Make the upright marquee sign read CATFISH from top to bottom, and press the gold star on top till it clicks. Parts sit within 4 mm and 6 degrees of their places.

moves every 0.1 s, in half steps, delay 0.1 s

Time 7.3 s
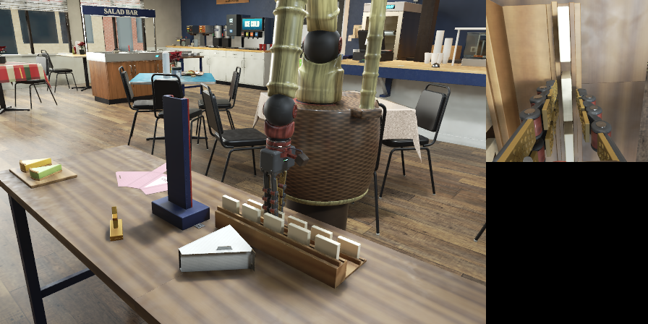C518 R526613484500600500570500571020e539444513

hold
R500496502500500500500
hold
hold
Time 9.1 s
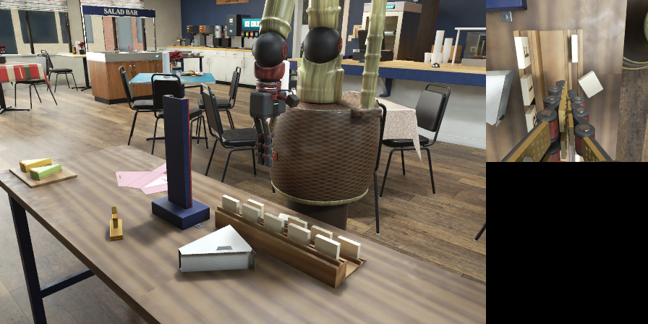C518 R518575486500600499570501571000e545419535

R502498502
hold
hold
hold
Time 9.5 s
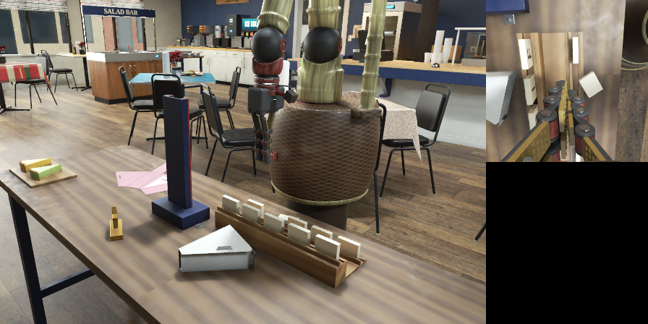C518 R517574485500600500570500571000e545418537

R502496504500482500540
R502496502500462500540
R500498502500438500540
R500498502500422500540
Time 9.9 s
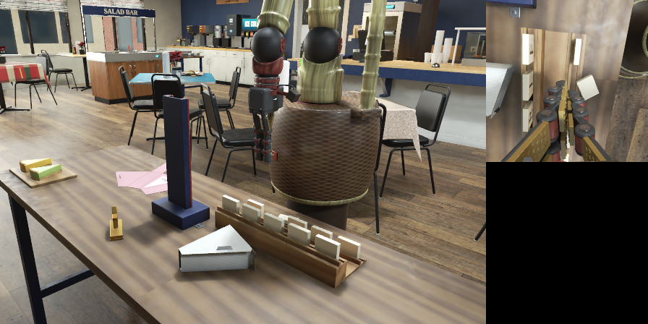C518 R517574486500600500561500579000e545417537

R502496502500412500540
R502496502498410500540
R502496502498410500540
R500496504500412500540
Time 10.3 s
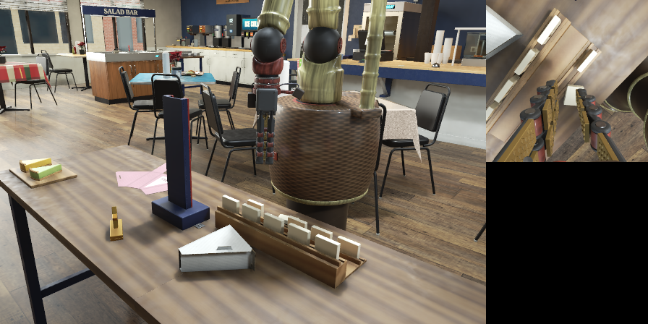C518 R517574486500600500497500600028e545417537

R500496502500410500537
R502498502500410500500
R502498502500410500500
R502496502500414500500
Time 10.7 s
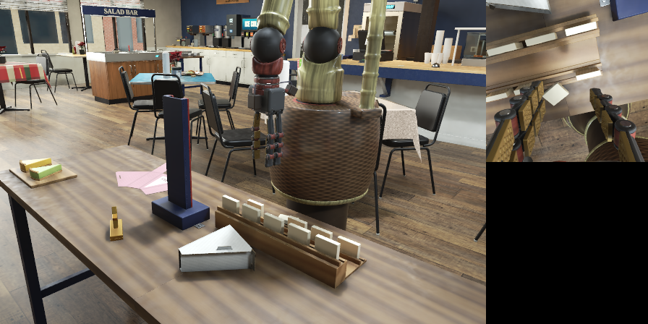C518 R517574486500600500438500578064e545417537

R500496502500430500500
R500496502500448500500
R502496504500472500500
R502496502
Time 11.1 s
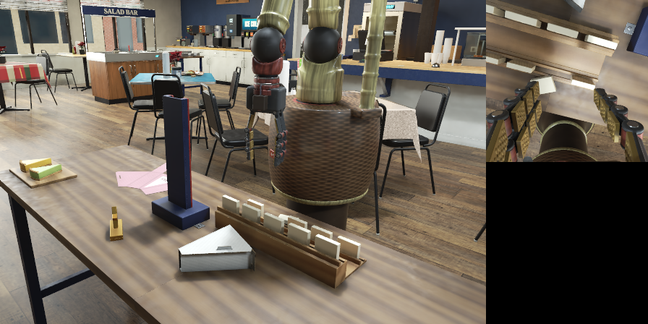C518 R517574486500600500409500542069e545418537

hold
hold
R502498502500500500500
R506504502
R514518499496498500500
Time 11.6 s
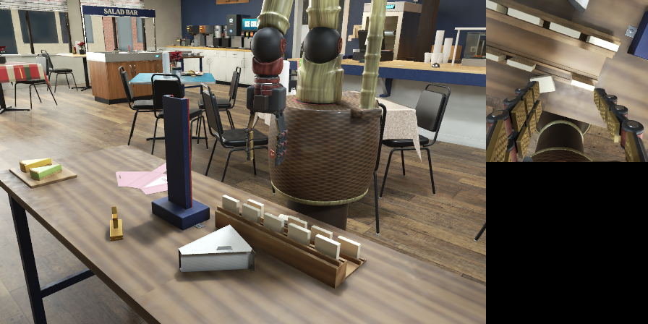C518 R517574486500600500409500541069e545418537

R528536498492496501500
R542556499490494503500
R552568501488492503500
R556576506486492505500
